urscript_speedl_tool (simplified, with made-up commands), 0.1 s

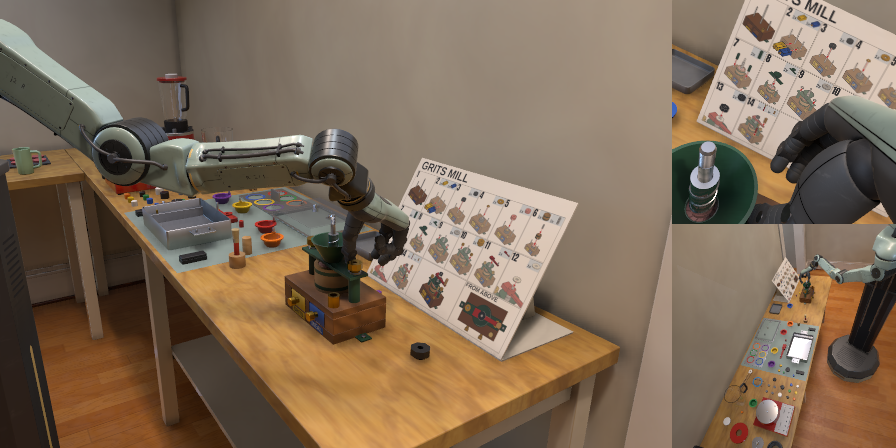R 60 405 976, -14 97 21, 85 1 53, 39, tips 30 26 149, 31 83 150, 8 84 150, -13 49 80. Base. Camera 1327, 0 33 94, 100 0 0

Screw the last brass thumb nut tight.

speedl(in_tool([-0.038, -0.020, -0.011, 0.00, 0.00, 0.00]), a=5)
rq_move(204)
set_thumb([0.000, 0.000, 0.000])
set_index([0.000, 0.000, 0.000])
set_middle([0.000, 0.000, 0.000])
set_ring([0.000, 0.000, 0.000])
set_base([0.001, 0.000, 0.01])
